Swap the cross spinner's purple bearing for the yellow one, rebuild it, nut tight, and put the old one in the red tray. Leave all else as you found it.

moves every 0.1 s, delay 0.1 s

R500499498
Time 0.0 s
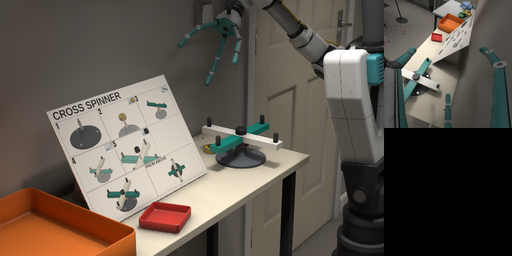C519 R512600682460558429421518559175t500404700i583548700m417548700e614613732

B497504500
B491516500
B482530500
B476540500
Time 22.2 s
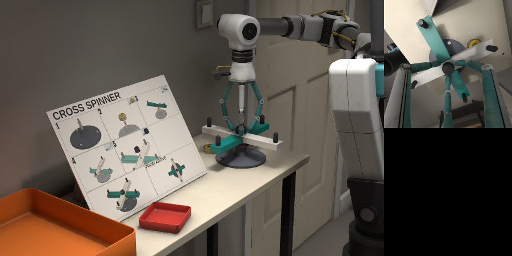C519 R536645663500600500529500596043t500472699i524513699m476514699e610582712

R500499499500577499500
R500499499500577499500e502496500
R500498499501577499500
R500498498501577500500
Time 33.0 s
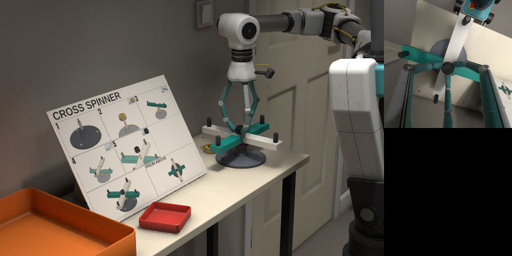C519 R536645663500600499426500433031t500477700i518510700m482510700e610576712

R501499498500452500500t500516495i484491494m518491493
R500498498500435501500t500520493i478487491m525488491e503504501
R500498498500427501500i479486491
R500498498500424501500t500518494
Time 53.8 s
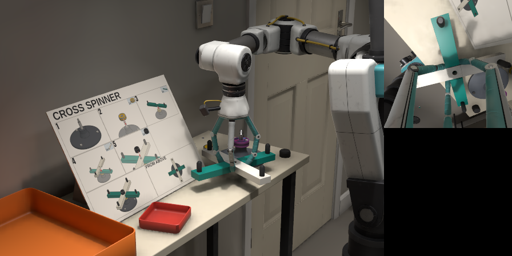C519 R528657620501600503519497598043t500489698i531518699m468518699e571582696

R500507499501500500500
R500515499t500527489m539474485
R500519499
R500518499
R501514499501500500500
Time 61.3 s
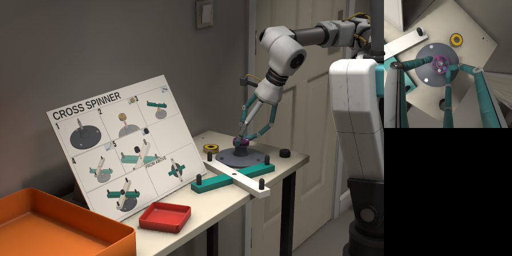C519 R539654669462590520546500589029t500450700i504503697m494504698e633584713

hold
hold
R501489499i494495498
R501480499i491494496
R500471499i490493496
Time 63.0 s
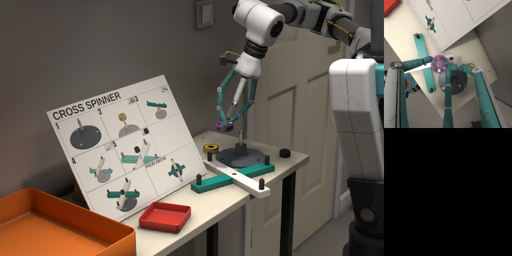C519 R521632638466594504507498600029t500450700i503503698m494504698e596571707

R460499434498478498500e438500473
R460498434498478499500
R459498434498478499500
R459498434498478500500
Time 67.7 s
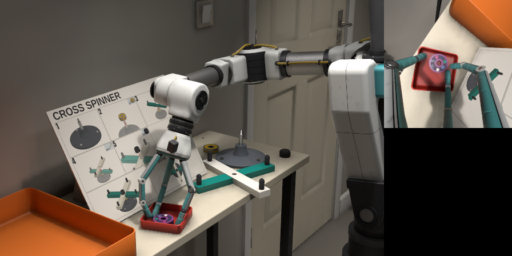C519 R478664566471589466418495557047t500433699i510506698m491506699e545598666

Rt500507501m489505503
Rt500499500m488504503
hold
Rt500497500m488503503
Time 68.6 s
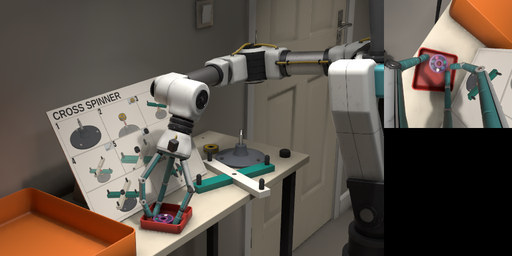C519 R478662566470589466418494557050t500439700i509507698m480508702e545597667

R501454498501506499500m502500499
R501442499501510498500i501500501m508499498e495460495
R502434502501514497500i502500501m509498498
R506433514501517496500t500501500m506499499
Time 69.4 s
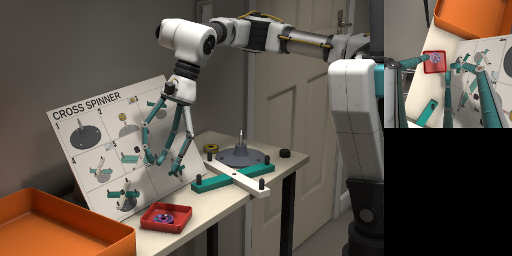C519 R482630578467592477438497578046t500440700i511506699m488507700e548574672

R525493568501517498500
R526497569501516498500
R526499569501515498500
R525499568501515498500
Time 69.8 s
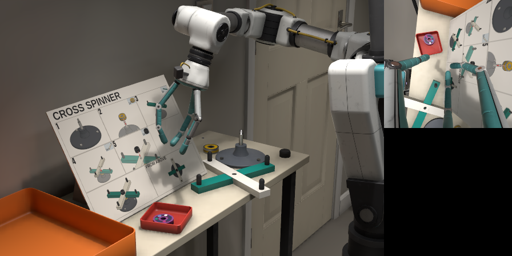C519 R490629600465592484453498588046t500440700i511506699m488507700e561573687

R525500568501516498500
R525500568501516499500
R525500568500516499500
R525499569500516499500e558502532
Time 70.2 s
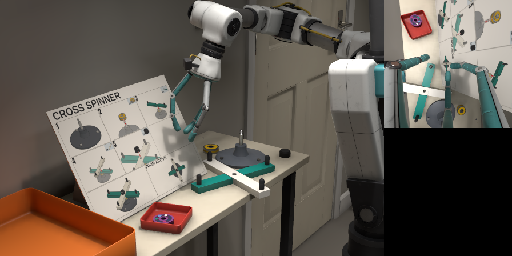C519 R497629623464593490469498595046t500440700i511506699m488507700e577574699

R525499569500516499500
R525499569501516500500
R525499568501516500500
R525499568501516501500
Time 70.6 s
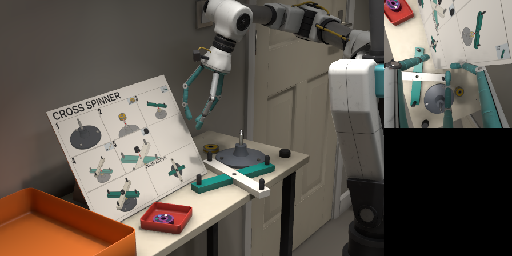C519 R504629646463593496486498599046t500440700i511506699m488507700e595575708

R525500568500516501500
R525501568500516501500
R525504568500517501500e557508509
R523516563501518502500e553509506
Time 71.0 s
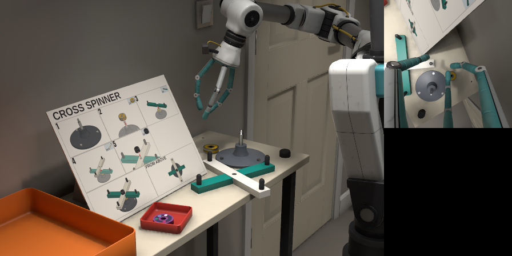C519 R511629668461592502503499600046t500440700i511506699m488507700e613578712

R521530556501519503500
R515547540500519503500
R510558525500518503500
R505556511500515503500
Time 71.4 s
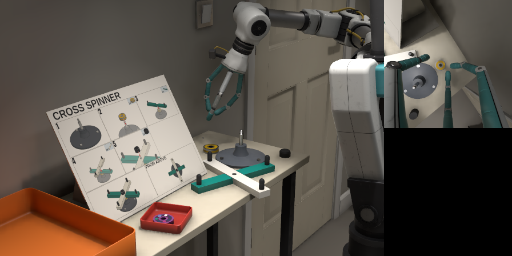C519 R517641684460591510523500597046t500440700i511506699m488507700e626583714

R503546503500511502500
R501529500500507502500
hold
hold
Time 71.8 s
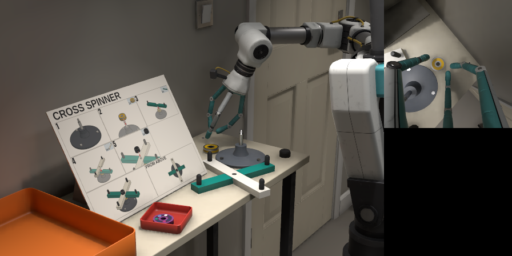C519 R517654685459590514533501595046t500440700i511506699m488507700e627588714

hold
hold
hold
R500509498
R500518498
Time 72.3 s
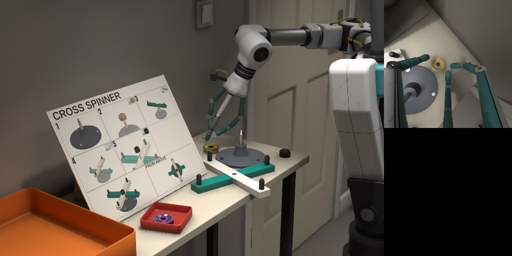C519 R517654685459590514533501594046t500440700i511506699m488507700e627588714

R500524498
R500523498
R500520498
R500517498
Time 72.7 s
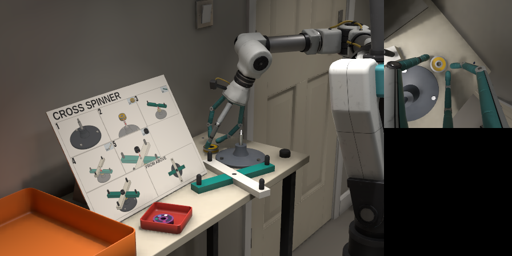C519 R517662685459590514533501594046t500440700i511506699m488507700e626591714

hold
R500506499
hold
Rm501499499
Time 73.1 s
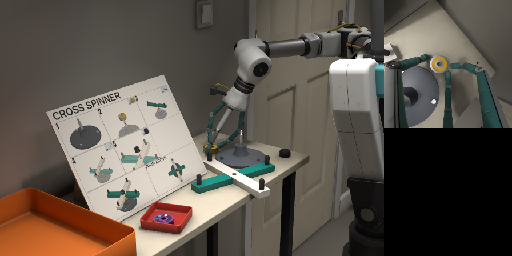C519 R517665685459590514533501594045t500440700i511506699m489507700e626592713

hold
hold
Rt500511500i489494497m512492496
Rt500520499m513492495
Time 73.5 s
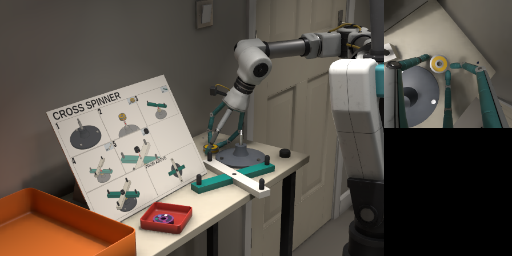C519 R517665685459590514533501594039t500443700i509505698m492504698e626592713

Rt500519499m510494497
Rt500519498m505498498
Rt500520498m508494498
Rt500520498m511490496
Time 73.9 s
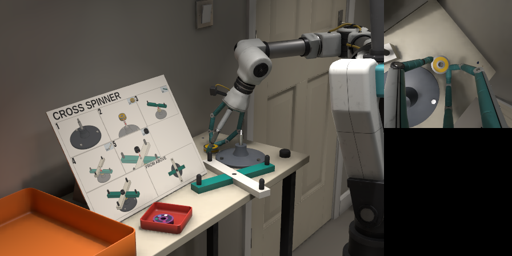C519 R517665685459590514533500594029t500453700i506507699m496505698e626592713

Rt500520498i493492497m511486495
Rm511482492
Rt500519497i493492497m509480492
hold
hold
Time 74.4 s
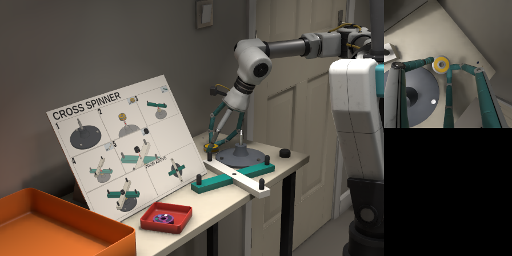C519 R517665685459590514533500594029t500454700i507507699m498505698e626592713

R500490498e501494500
R500480498
R500465498
R501453498
R505442496
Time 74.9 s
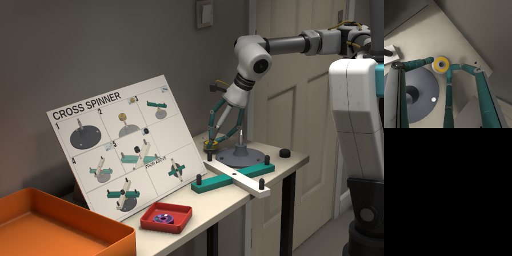C519 R517659685459590514533500594029t500453700i507507699m498505698e626589714

R511438491
R523443482
R535455472e521481498
R545473465
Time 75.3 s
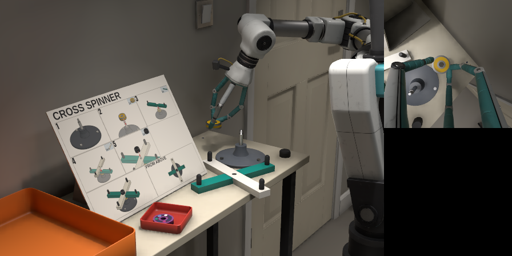C519 R521641682459590514533501594029t500453700i507507699m498505698e630582714

R550488463
R543502467
R532509475
R519509485
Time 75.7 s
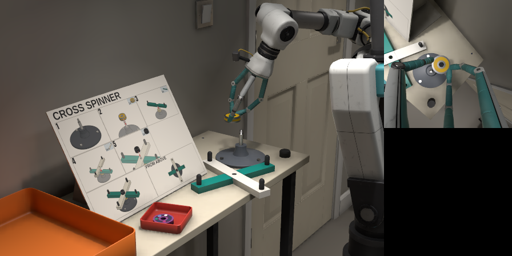C519 R535638672458590514533500594029t500453700i507507699m498505698e637581713

hold
hold
R501500498
hold
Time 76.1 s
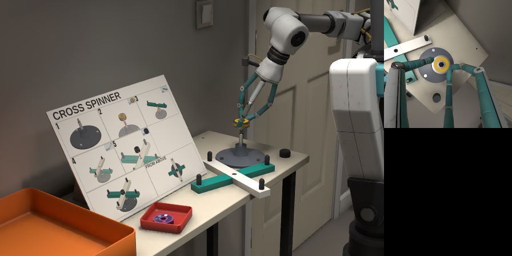C519 R539640670459590514533500594029t500453700i507507699m498505698e638581713

R500499498
hold
R500500496502500501500
R500501494503500502500
R500503493504500502500
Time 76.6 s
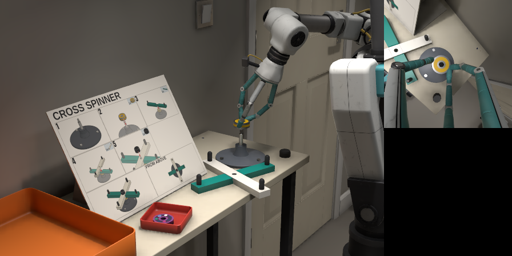C519 R539640669459590515533500594029t500453700i507507699m498505698e638582713

R499504494
R500505495502500501500
R500506497
R500506498
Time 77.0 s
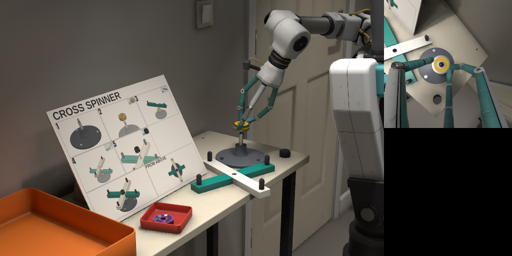C519 R538642668457589517533498594029t500453700i507507699m498505698e636582713

R500506499
R500506499
R500506498
R500506498
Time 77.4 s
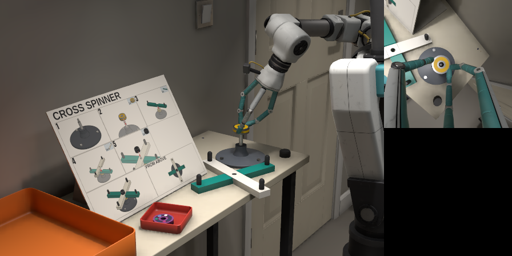C519 R538644668457589518533497594029t500453700i507507699m498505698e636583713

R500506498
R500506498
R501506498
R501506499
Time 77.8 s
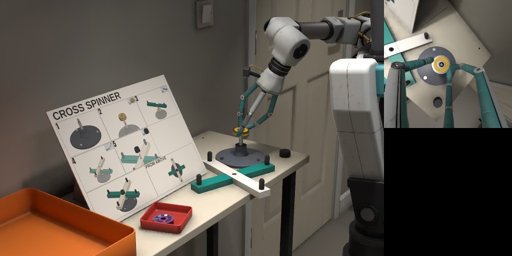C519 R538647668457588518533497594029t500453700i507507699m498505698e636584713

R500506499
R500506499
R500506498
R500506498
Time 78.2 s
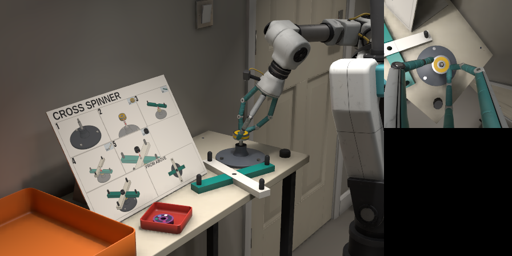C519 R538649668457588518533497594029t500453700i507507699m498505698e637585713

R500506498
R500506499
R500506499
R500506499
